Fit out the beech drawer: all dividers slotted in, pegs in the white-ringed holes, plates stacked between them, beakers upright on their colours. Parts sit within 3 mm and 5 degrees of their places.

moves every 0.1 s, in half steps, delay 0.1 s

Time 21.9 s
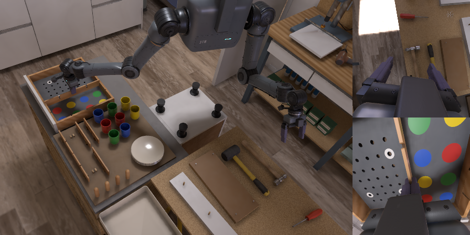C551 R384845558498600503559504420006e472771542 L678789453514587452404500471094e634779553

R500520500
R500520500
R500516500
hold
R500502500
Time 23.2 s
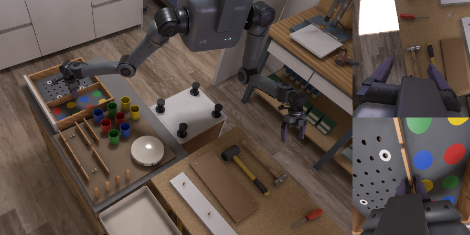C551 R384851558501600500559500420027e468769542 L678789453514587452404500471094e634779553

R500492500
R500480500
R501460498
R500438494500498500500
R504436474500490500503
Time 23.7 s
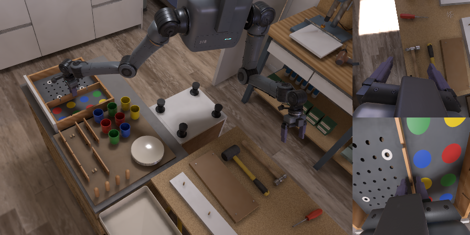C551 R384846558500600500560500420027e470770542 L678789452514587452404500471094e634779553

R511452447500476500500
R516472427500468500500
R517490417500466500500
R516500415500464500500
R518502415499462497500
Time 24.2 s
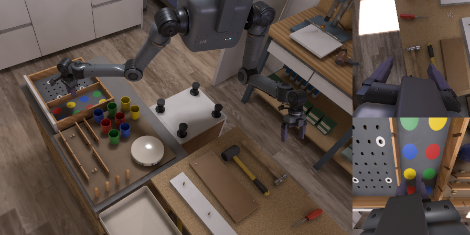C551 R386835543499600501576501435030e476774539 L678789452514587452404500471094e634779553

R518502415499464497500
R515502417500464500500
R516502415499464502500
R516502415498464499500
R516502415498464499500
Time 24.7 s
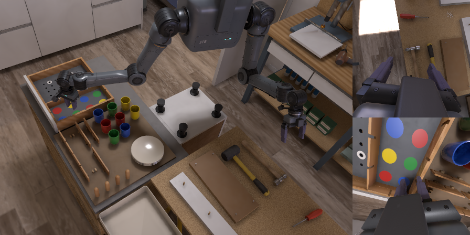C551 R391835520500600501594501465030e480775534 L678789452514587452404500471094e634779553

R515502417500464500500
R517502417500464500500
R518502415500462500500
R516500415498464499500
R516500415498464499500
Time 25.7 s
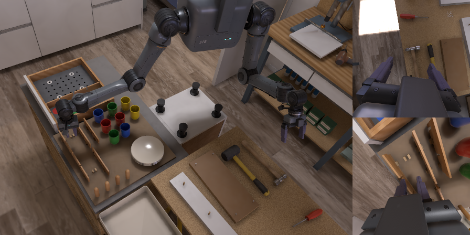C551 R400836473500600500594500534030e477771519 L678789452514587452404500471094e634779553

R516502427500470500500
R513500443498476499500
R506500462498482499500
R503500478500488500500
R503500484
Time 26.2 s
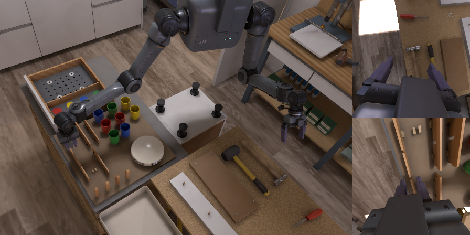C551 R403837456500600500582500557030e473766511 L678789452514587452404500471094e634779553

R501500492498498499500
R501500498
hold
hold
hold
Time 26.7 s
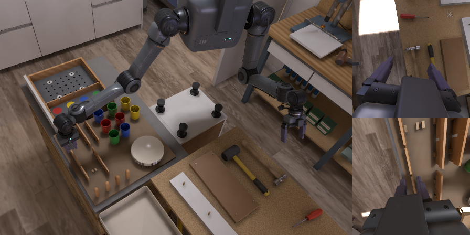C551 R404836453500600500581500559030e473765509 L678789453514587452404500471094e634779553

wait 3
R500514500
R500530500
R501548498501500503500
R501560498
R501554498
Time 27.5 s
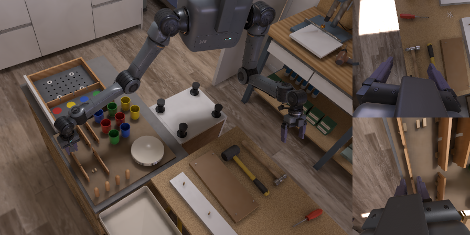C551 R403843453500600500581500559030e471764509 L678789453514587452404500471094e634779553

R501536498
R501518498
hold
hold
R500500500500500500470
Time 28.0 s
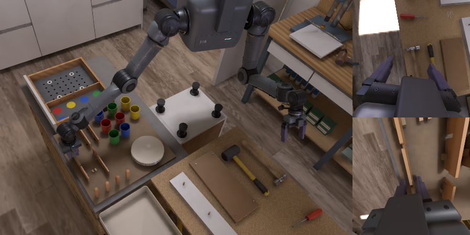C551 R404851453499600500581500559030e468761506 L678789452514587452404500471094e634779553

hold
hold
hold
hold
hold
hold
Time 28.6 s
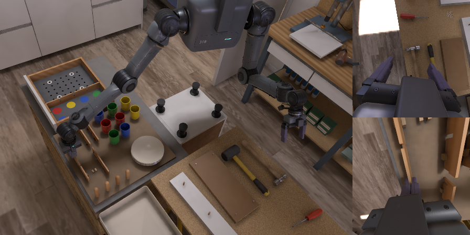C551 R404851453499600500581500559006e468761506 L678789452514587452404500471094e634779553

hold
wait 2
R500486500
R500470500
R498448499
R499430504
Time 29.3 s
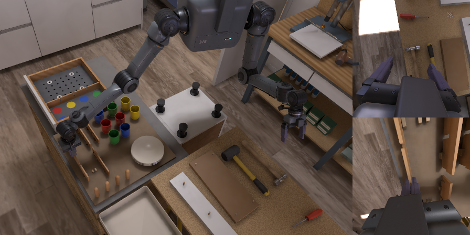C551 R404847453499600500581500559006e470763507 L678789453514587452404500471094e634779553

R497420514500506500500
R497426528500514500500
R495450547501524503500
R494474563503532505500
R493492571503536505500
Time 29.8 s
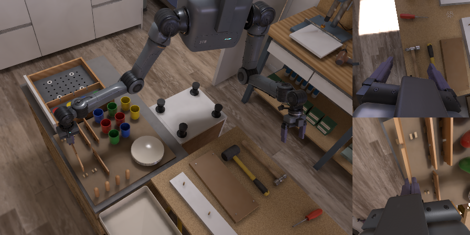C551 R403829461497600500588502548006e476769513 L677789452514587452404500471094e634779553

R491498571501536504500
R492500569501534504500
R492500569503534505500
R491500571503536505500
R491500571501536504500
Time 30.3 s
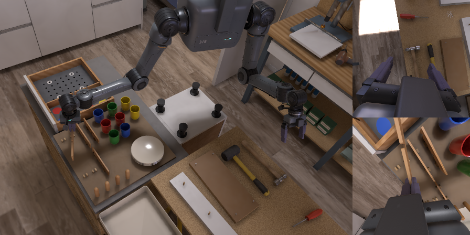C551 R401829480493600503599506516006e481774525 L678789452514587452404500471094e634779553

R491500571501536504500
R493500571503536505500
R493500571503536505500
R492500569501534504500
R492500569501534504500
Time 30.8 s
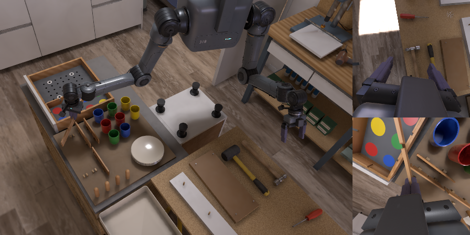C551 R399829500491599507598511481006e485777534 L678789453514587452404500471094e634779553

R494500570501534504500
R493500571503536505500
R493500571503536505500
R491500571501536504500
R492500569501536504500
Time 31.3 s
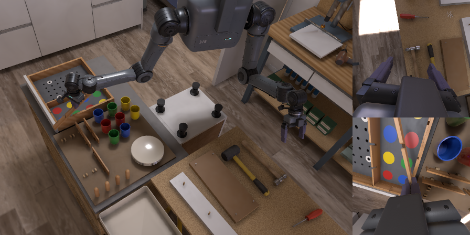C551 R397829520489599511585515450006e487778542 L678789453514587452404500471094e634779553

R494498570503534505500
R494500570503534505500e508500526
R494504563501532504500
R495510553501526503500
R497518535501518503500
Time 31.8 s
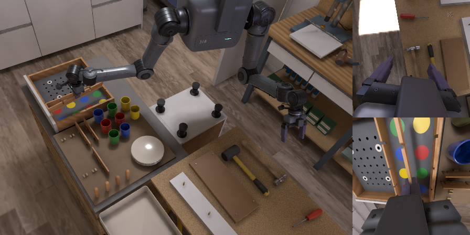C551 R395829538489598515564519425006e489778548 L678789453514587452404500471094e634779553

R497522520501510503500
R501518509
R501512503
R500506500500500500500
hold
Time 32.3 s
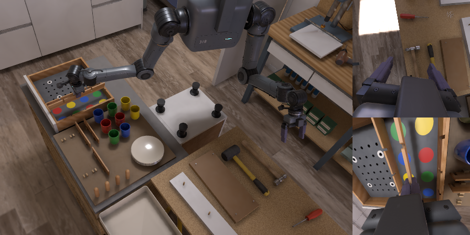C551 R395834542489598517559520422006e489778548 L678789452514587452404500471094e634779553

hold
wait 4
R498506499498500499500
R498512499
R498512499
R500510500
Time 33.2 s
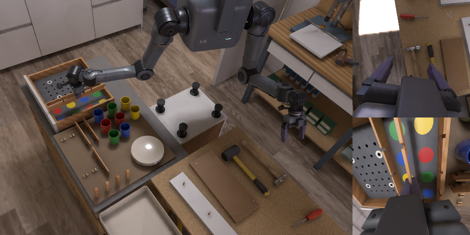C551 R395836542490598516559519421006e489778547 L678789452514587452404500471094e634779553

R502506501
R506504502
R507502504
R506504506
R503504503
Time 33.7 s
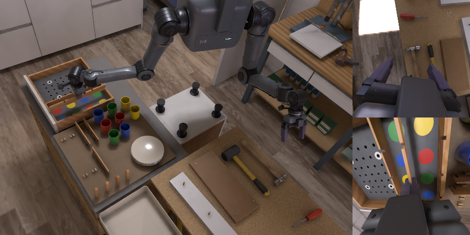C551 R396837543489598516559519421006e490778547 L678789452514587452404500471094e634779553

R502510501
R500518500
R498522499
R499518497
R498514499
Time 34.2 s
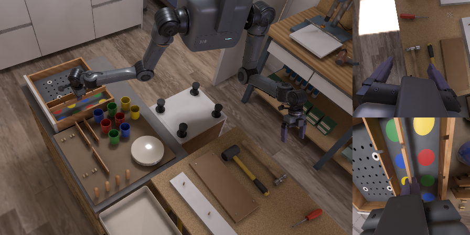C551 R396841543490598516559519421006e489778546 L678789453514587452404500471094e634779553

R498510499
hold
R501502496
R504502495
R505502491
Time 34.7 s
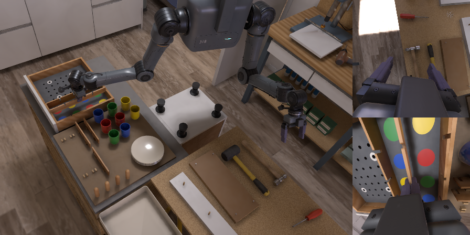C551 R395843542490598516559519421006e489778545 L678789453514587452404500471094e634779553

R505502491
R504504495496500499500
R504506495491500495500
R501508498485500489500
R500508500480500485500
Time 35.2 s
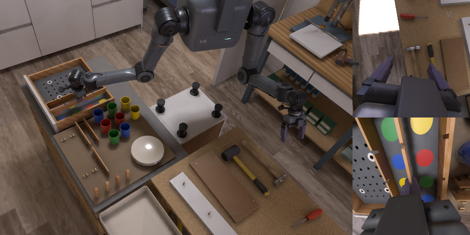C551 R396844542491599512559515420006e490779543 L677789453514587452404500471094e634779553

R500510500482500485500
R500514500489500490500
R500518500493500496500
R500520500
R500520500
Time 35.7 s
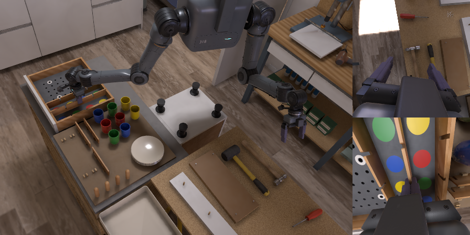C551 R396848542501600500559499420006e484777537 L678789453514587452404500471094e634779553

R498516499
R498508499
hold
hold
R500502500500500500521
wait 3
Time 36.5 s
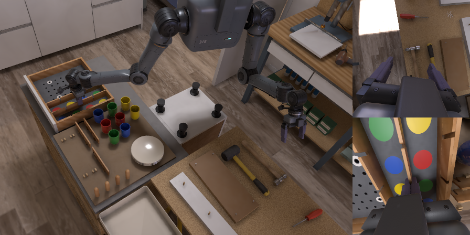C551 R396850542501600500559499420006e483776537 L678789452514587452404500471094e634779553

hold
hold
R500492500
R500480500
R500460500
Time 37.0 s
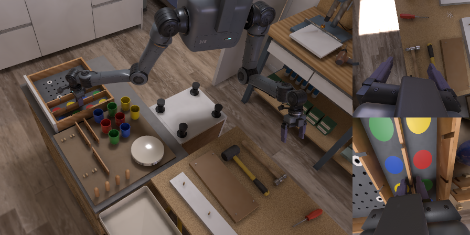C551 R396849542501600500559499420027e483776537 L678789452514587452404500471094e634779553

R501436498500496500500
R505434491500488500503
R511452479500476500500
R516474470501468498500
R517492468501466498500
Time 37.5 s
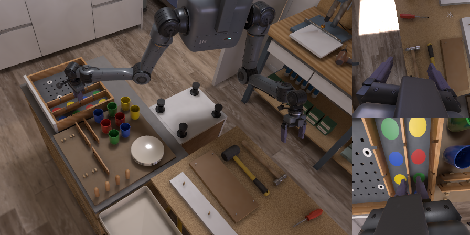C551 R397835539500600500569500428030e487778539 L678789453514587452404500471094e634779553

R515500469500464500500
R515502467498464499500
R517502468498464499500
R515502467500464500500
R515502467500464500500
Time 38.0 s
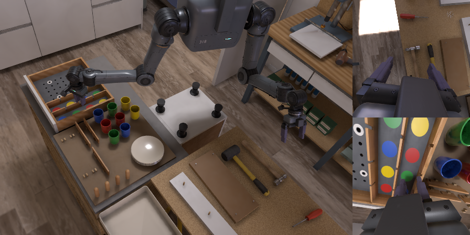C551 R402835530501600500590500456030e491779538 L678789452514587452404500471094e634779553

R515502467500464500500
R517502468500464500500
R517502468498464499500
R515502467498464499500
R515500467500464500500
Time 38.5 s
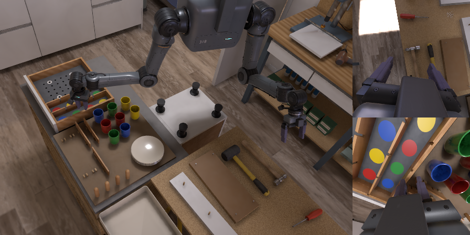C551 R406836521501600500599499489030e495780537 L678789453514587452404500471094e634779553

R517502468500464500500
R517502468500464500500
R515502467500464500500
R515500467500464500500
R515500469498464499500
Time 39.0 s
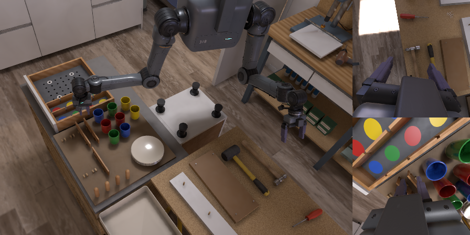C551 R410836511500600501597500524030e497780536 L678789452514587452404500471094e634779553

R515502469498464499500
R515502469500466500500
R513502473500470500500
R511502479500476500500
R507500485500482500500
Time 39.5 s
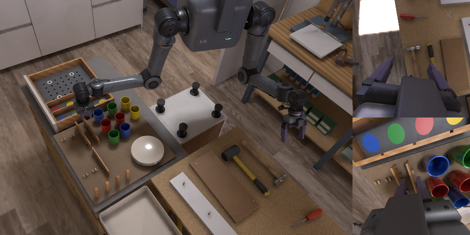C551 R414836503500600500585500553030e499781534 L678789452514587452404500471094e634779553

R505500491500490500500
R502500494500494500500
hold
hold
R500500500
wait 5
R500514500
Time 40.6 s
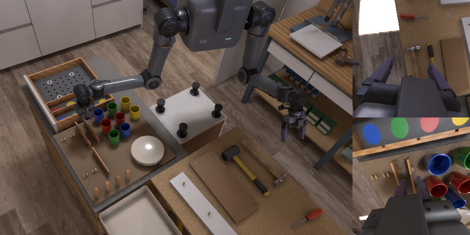C551 R415836501500600500581500559030e499781534 L678789452514587452404500471094e634779553

R500530500
R501550498498500499500
R501560498
R501552498
R498536499
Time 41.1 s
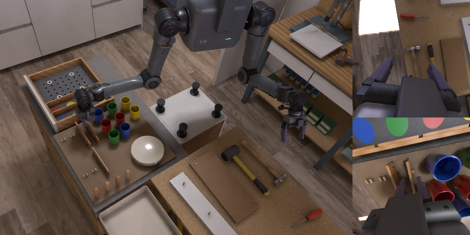C551 R415846501501600500581500559030e498781534 L678789452514587452404500471094e634779553

R498518499
R500506500
hold
R500500500500500500470
hold
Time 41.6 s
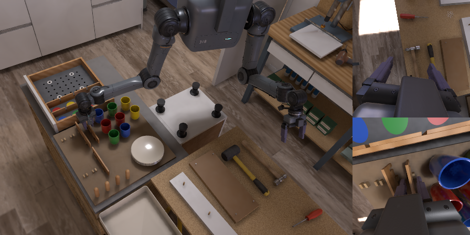C551 R415851501500600500581500559030e498780534 L678789452514587452404500471094e634779553

hold
hold
hold
hold
hold
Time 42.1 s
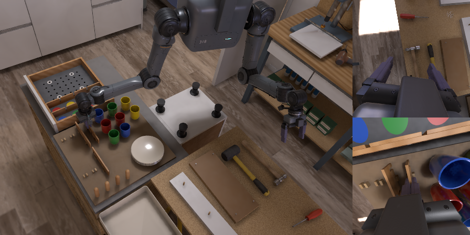C551 R415851501500600500581500559005e497780534 L678789452514587452404500471094e634779553

hold
R500486500
R500468500
R500444500
R501428504
R497422520499500502500
